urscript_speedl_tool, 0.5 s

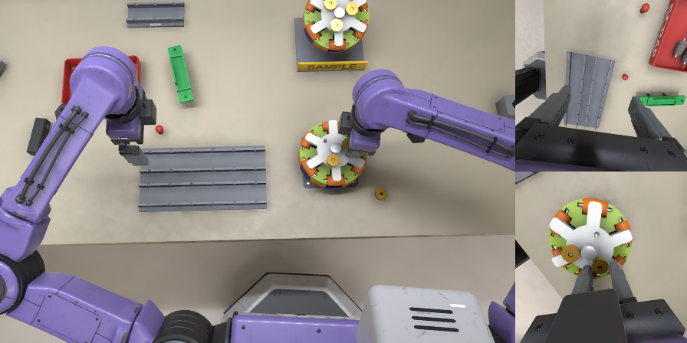R 197 864 316, 0 100 0, 15 0 99, 32. L -216 786 306, 0 100 0, -3 0 100, 94. Base. Camera 963, 0 96 29, 100 0 0

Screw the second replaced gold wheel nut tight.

speedl(in_tool([0.002, 0.008, 0.000, 0.00, 0.00, -0.75]), a=5) # right
rq_move(169) # right
speedl(in_tool([0.000, 0.000, 0.000, 0.00, 0.00, 0.00]), a=5) # left
rq_move(0) # left
set_base([0.000, 0.000, 0.000])
